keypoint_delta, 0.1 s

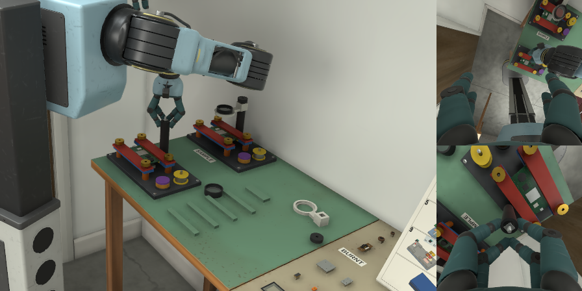R -97 634 1397, -3 100 -1, -100 -3 0, 18, tips 19 -17 130, 19 17 131, -19 5 130, -19 -5 130. L -232 321 1450, 0 100 0, 86 0 -50, 112, tips 19 66 131, 19 -66 131, -19 -66 131, -19 66 131. Base. Camera 759, 4 45 89, 100 -8 0

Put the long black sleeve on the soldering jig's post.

R500516499486499501515499501t500524490i500462475m500469476r500532475 L500500500 B500500500
